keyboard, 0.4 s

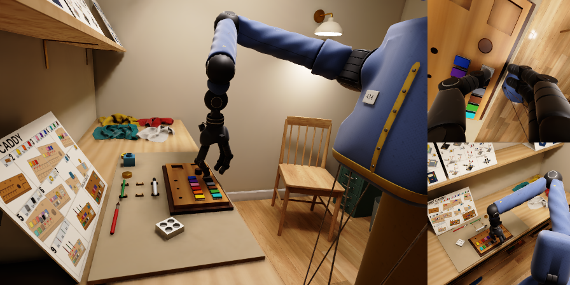R 27 363 840, 4 99 14, 81 -11 57, 32, tips 0 -27 176, 15 27 178, -15 27 178. Base. Camera 1237, 2 30 96, 100 -8 0

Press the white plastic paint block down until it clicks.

> d1 f6 z2 thumb 0 -1 1
